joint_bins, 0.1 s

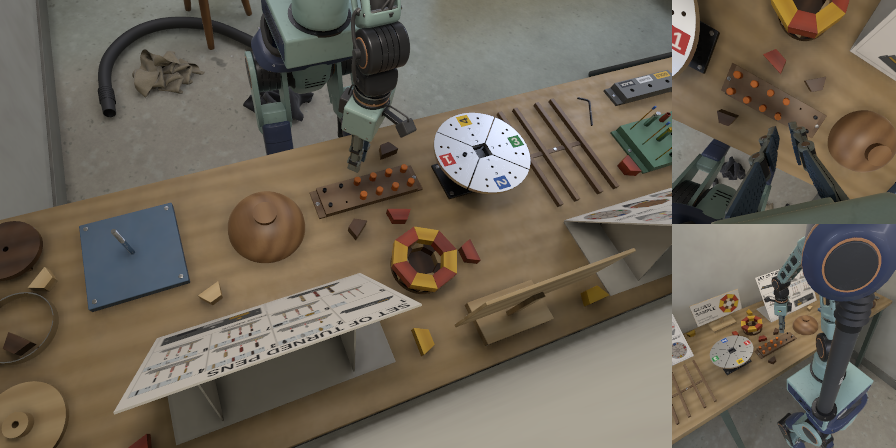R joints 25 18 21 126 -10 38 -41, 403 -43 948, 0 0 -100, 69 -72 -1, 20. Torso joints 376. Base. Camera 855 -318 1662, -40 22 -89, 34 94 8

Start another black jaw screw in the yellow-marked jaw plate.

130 137 126 130 120 118 115 37 128 128 128 128
